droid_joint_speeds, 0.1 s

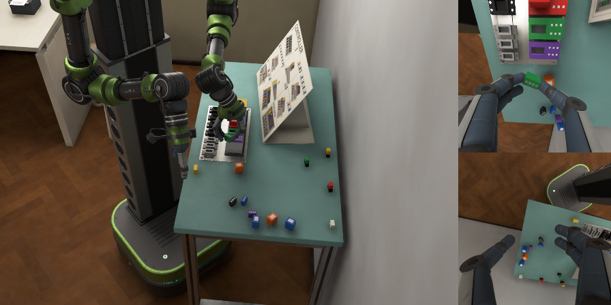R joints -22 -14 131 -28 -87 -139, 393 -151 271, 0 0 -100, -91 43 0, 64, tips 0 -41 145, 12 40 146, -12 40 146. L joints -44 -28 116 -38 -82 -90, 281 114 126, 2 -8 -100, 75 66 -4, 20, tips 0 13 147, 12 -22 147, -12 -25 147. Torso joints 827. Base. Camera 1193 -630 1303, -53 43 -73, 63 78 1

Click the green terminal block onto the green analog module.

[0.01, 0.00, 0.00, 0.00, 0.00, 0.00, 0.50, 0.000, 0.000, 0.000, 0.000, 0.000, 0.000, 0.000, 0.000, 0.000, 0.17, -0.27, 0.05, 0.07, -0.23, 0.66, 0.96, 0.000, 0.000, 0.000, 0.000, 0.000, 0.000, 0.000, 0.000, 0.000, 0.000, 0.000, 0.000, 0.00]
